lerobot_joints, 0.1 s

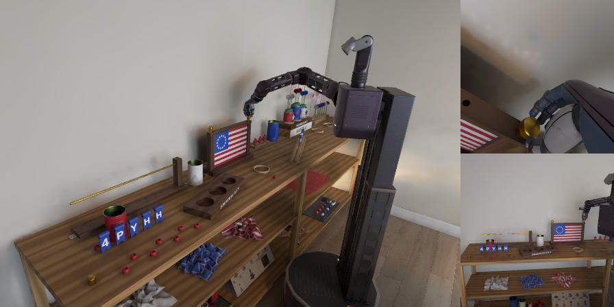R joints 113 54 -122 97 64 -71 89, 562 -321 271, 0 0 -100, 76 -65 0, 23, tips 6 23 103, 19 58 105, 3 57 105, -10 55 102, -23 56 92. Torso joints 771. Base. Camera 391 1397 701, 15 -92 -37, -98 -17 3
{"j1.pos": 113.4, "j2.pos": 54.2, "j3.pos": -122.4, "j4.pos": 96.9, "j5.pos": 63.7, "j6.pos": -71.2, "j7.pos": 89.0, "grip.pos": 28, "thumb_x.pos": 6.0, "thumb_y.pos": 22.6, "thumb_z.pos": 103.3, "index_x.pos": 18.8, "index_y.pos": 58.2, "index_z.pos": 105.0, "middle_x.pos": 3.1, "middle_y.pos": 57.3, "middle_z.pos": 105.0, "ring_x.pos": -10.4, "ring_y.pos": 54.8, "ring_z.pos": 102.4, "little_x.pos": -22.9, "little_y.pos": 56.4, "little_z.pos": 92.1, "t1.pos": 771.5, "forward.pos": 0.0, "left.pos": 0.0, "turn_left.pos": 0.0}

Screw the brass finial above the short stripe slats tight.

{"j1.pos": 113.2, "j2.pos": 60.2, "j3.pos": -121.0, "j4.pos": 98.0, "j5.pos": 65.7, "j6.pos": -59.0, "j7.pos": 66.6, "grip.pos": 44, "thumb_x.pos": 11.0, "thumb_y.pos": 15.6, "thumb_z.pos": 104.3, "index_x.pos": 17.7, "index_y.pos": 64.8, "index_z.pos": 105.2, "middle_x.pos": 3.0, "middle_y.pos": 62.3, "middle_z.pos": 105.0, "ring_x.pos": -10.4, "ring_y.pos": 62.8, "ring_z.pos": 102.4, "little_x.pos": -22.9, "little_y.pos": 65.4, "little_z.pos": 92.1, "t1.pos": 771.4, "forward.pos": -0.1, "left.pos": 0.1, "turn_left.pos": 0.0}
